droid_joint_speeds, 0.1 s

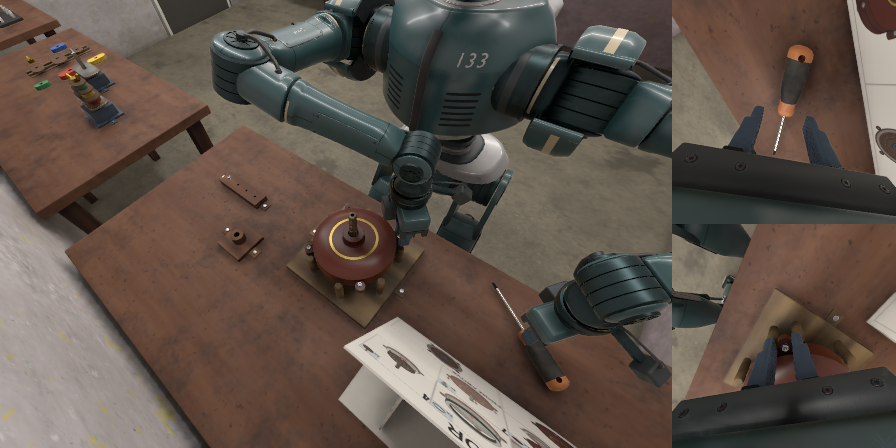R joints 103 -1 -104 110 -82 73 -27, 286 74 87, 1 0 -100, 71 71 0, 20. L joints 120 86 -127 129 -92 89 97, 300 363 76, -11 6 -99, 81 -58 -12, 50. Torso joints 379. Base. Camera 604 220 623, -39 -41 -82, -64 77 -8

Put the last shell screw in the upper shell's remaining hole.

[0.15, 0.08, 0.19, 0.08, 0.18, 0.14, -0.01, 0.82, 0.00, 0.00, 0.00, 0.01, 0.00, 0.00, 0.00, 0.54, 0.000, 0.000, 0.000, 0.00]
